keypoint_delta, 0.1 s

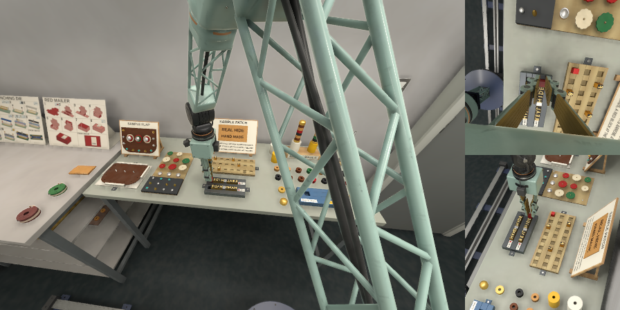R -117 598 545, 0 100 0, 11 0 99, 16. Camera 660, 0 65 76, 100 0 0

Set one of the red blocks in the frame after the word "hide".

R501508500500500508498500492
